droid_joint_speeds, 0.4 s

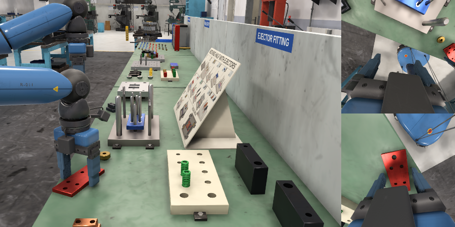R joints -35 10 71 0 -81 161, 417 17 16, 0 0 -100, -81 59 0, 74. L joints 20 2 111 0 -113 -20, 417 335 182, 0 0 -100, 0 -100 0, 94. Torso joints 832. Base. Camera 471 -688 398, 22 93 -31, 97 -23 2

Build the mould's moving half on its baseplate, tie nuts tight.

[0.00, 0.00, -0.01, 0.00, 0.00, 0.00, 0.81, 0.00, 0.00, 0.00, 0.00, 0.00, 0.00, 0.00, 0.000, 0.000, 0.000, 0.000]
